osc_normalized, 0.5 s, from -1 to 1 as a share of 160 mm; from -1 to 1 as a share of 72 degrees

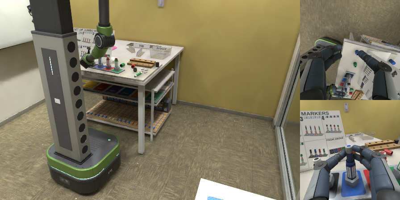R 398 104 887, 100 -8 0, -8 -100 2, 12, tips 0 -16 145, 12 13 146, -12 13 146. L 275 568 1005, 0 0 -100, 97 26 0, 39, tips 0 29 146, 12 -27 147, -12 -27 147. Base. Camera -1124 -1146 1437, 80 40 -45, 46 -89 2

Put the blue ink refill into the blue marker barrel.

[0.000, 0.000, 0.000, 0.000, 0.000, 0.000, 0.65, 0.000, -0.091, 0.020, 0.000, 0.069, 0.016, 0.000, 0.073, 0.015, 0.000, 0.000, 0.000, 0.000, 0.000, 0.000, 0.37, 0.000, 0.000, 0.000, 0.000, 0.000, 0.000, 0.000, 0.000, 0.000, 0.000, 0.000, 0.000]
